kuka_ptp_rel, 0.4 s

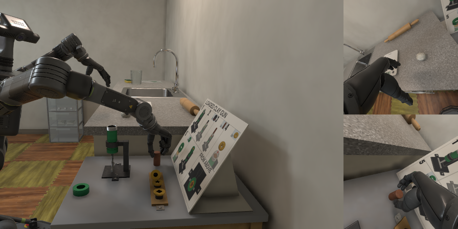R joints -41 120 28 86 118 -30 -8, 580 -430 53, 0 0 -100, 97 26 0, 35, tips 15 21 124, 23 72 125, 7 71 125, -10 41 65, -22 39 59. L joints 131 18 -83 107 86 -96 89, 437 -12 282, 0 0 -100, -100 0 0, 96, tips 15 12 123, 21 -106 124, 4 -106 125, -13 -107 122, -28 -104 102. Torso joints 178. Camera 157 -1300 437, 47 85 -23, 88 -48 3

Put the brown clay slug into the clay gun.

R: PTP_REL {A1 -0.34, A2 0.00, A3 0.01, A4 0.00, A5 -0.05, A6 0.33, A7 0.00}
R: GRIP(23.6)
R: SET_thumb({thumb_x 0.1, thumb_y 4.2, thumb_z 0.1})
R: SET_index({index_x 0.0, index_y -4.2, index_z 0.0})
R: SET_middle({middle_x 0.0, middle_y -5.8, middle_z 0.0})
